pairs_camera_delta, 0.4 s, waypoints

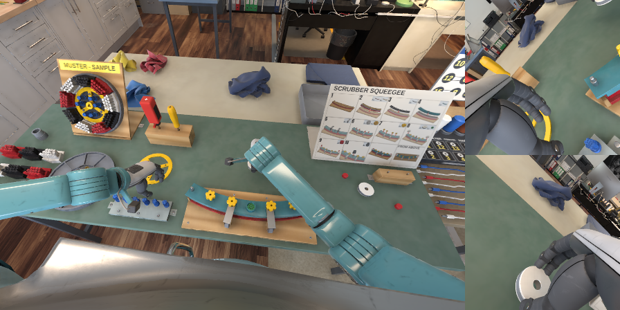R 80 25 685, 1 57 82, 19 -81 56, 45, tips 15 16 124, 24 75 125, 6 77 125. L -249 97 609, 0 57 82, -31 78 -54, 38, tips 15 -20 124, 23 -73 125, 7 -73 125. Base. Camera 682, 0 -58 -82

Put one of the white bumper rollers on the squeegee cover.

R: position x=-119 y=+29 z=-32 rotation rx=-0.2 ry=-15.6 rz=-21.5 grip=-15 thumb thumb_x=+1 thumb_y=+22 thumb_z=-4 index index_x=-1 index_y=-12 index_z=-2 middle middle_x=+0 middle_y=-12 middle_z=-3 | L: position x=+0 y=+0 z=+0 thumb thumb_x=+0 thumb_y=+0 thumb_z=+0 index index_x=+0 index_y=+0 index_z=+0 middle middle_x=+0 middle_y=+0 middle_z=+0 | base forward=+0 left=+0 turn_left=+0.0
